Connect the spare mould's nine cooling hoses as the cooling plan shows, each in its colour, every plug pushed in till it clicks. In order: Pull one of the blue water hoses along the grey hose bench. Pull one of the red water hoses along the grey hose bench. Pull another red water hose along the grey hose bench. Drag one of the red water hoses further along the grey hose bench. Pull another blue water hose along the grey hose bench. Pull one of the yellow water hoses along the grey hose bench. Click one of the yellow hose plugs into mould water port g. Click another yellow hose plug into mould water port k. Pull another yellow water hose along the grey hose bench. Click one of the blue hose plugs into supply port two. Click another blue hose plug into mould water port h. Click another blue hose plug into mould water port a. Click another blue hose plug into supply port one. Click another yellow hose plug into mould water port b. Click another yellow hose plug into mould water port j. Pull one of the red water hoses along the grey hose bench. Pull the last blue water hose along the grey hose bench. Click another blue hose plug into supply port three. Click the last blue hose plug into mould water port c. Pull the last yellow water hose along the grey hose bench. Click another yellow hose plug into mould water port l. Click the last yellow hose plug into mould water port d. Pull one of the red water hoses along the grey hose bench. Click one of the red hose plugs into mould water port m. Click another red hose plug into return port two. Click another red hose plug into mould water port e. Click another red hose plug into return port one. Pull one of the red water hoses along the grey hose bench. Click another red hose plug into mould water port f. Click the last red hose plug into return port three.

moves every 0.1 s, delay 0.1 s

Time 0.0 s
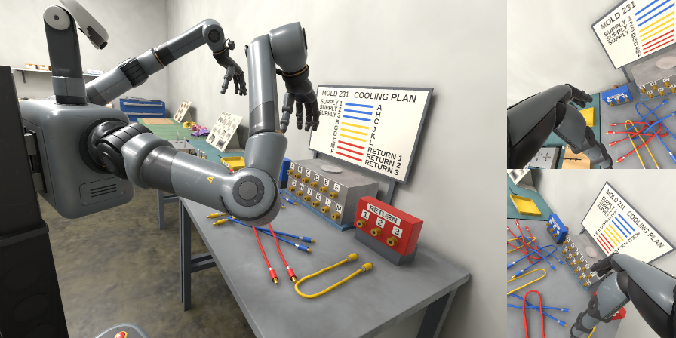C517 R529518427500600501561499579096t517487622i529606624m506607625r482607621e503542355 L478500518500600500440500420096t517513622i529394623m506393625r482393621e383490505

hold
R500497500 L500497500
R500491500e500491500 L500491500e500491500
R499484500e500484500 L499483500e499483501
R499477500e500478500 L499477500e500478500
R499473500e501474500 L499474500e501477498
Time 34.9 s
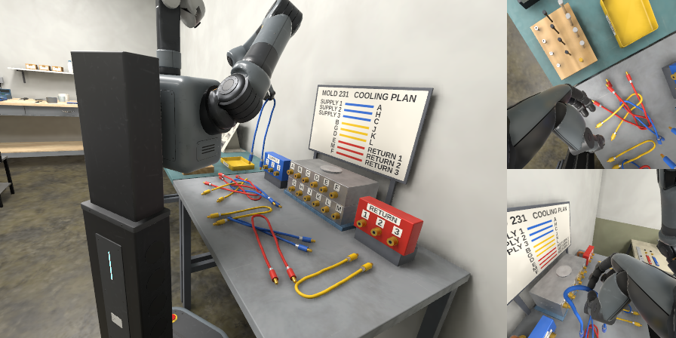C517 R514506522542588523547500412000t517535608i524553610m506545563r486542557e517446458 L446553550555550433531413461048t517485623i526421624m506421624r485421621e350500527

hold
hold
hold
hold
hold
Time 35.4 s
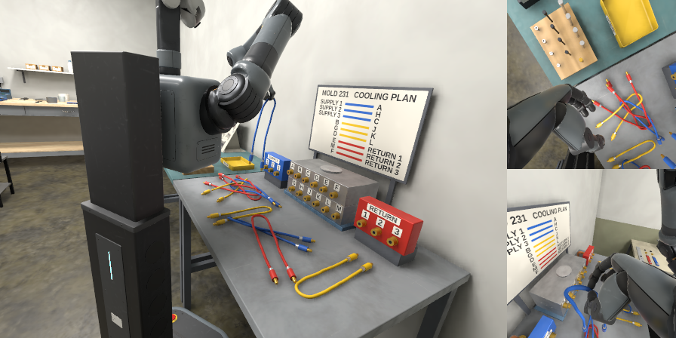C517 R514506522542588523547500412000t517535608i524553610m506545563r486542557e517446458 L446553550555550433531413461048t517485623i526421624m506421624r485421621e350500527

hold
hold
hold
hold
hold
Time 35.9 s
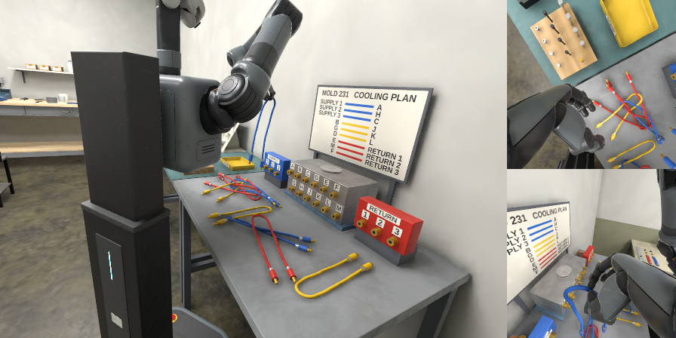C517 R514506522542588523547500412000t517535608i524553610m506545563r486542557e517446458 L446553550555550433531413461048t517485623i526421624m506421624r485421621e350500527

hold
hold
hold
hold
hold
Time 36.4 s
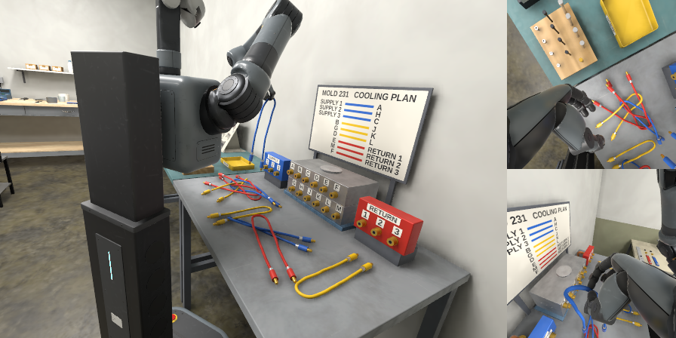C517 R514506522542588523547500412000t517535608i524553610m506545563r486542557e517446458 L446553550555550433531413461048t517485623i526421624m506421624r485421621e350500527

hold
hold
hold
hold
hold
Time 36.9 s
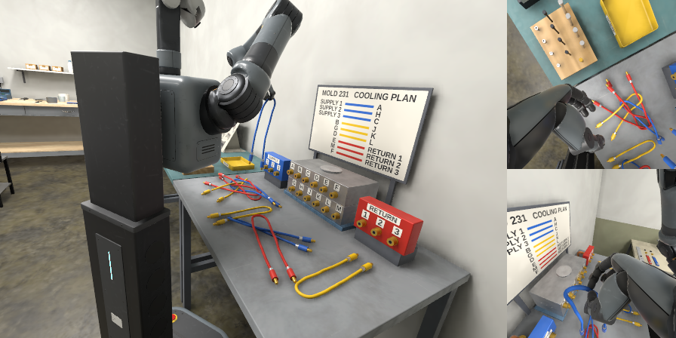C517 R514506522542588523547500412000t517535608i524553610m506545563r486542557e517446458 L446553550555550433531413461048t517485623i526421624m506421624r485421621e350500527

hold
hold
hold
hold
hold
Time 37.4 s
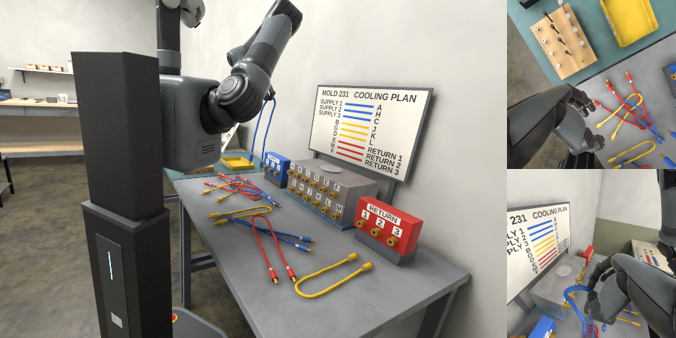C517 R514506522542588523547500412000t517535608i524553610m506545563r486542557e517446458 L446553550555550433531413461048t517485623i526421624m506421624r485421621e350500527

hold
hold
hold
hold
hold
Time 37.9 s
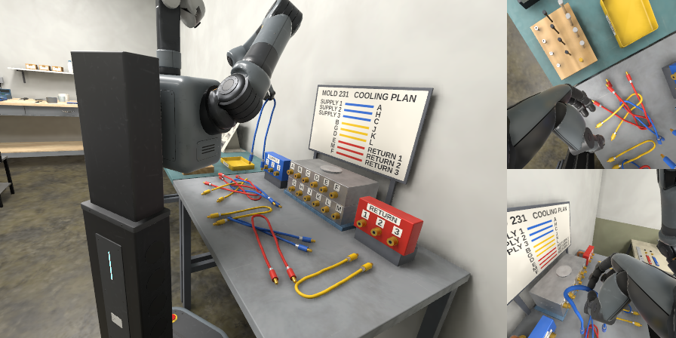C517 R514506522542588523547500412000t517535608i524553610m506545563r486542557e517446458 L446553550555550433531413461048t517485623i526421624m506421624r485421621e350500527

hold
hold
hold
L495500499
L489500499
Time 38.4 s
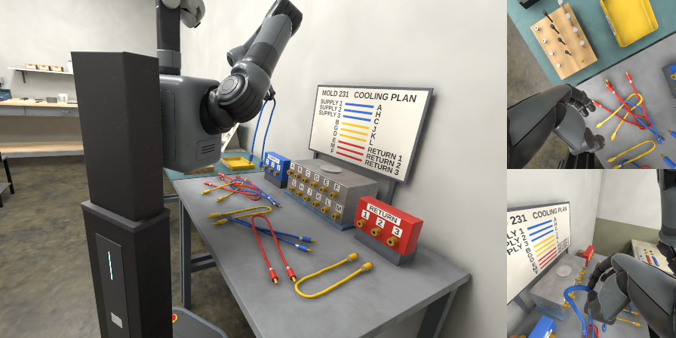C517 R514506522542588523547500412000t517535608i524553610m506545563r486542557e517446458 L445553549555550433531413461048t517485623i526421624m506421624r485421621e349499527

L480499498
L471499498
L467499497
L468500497499499500500
L477500498
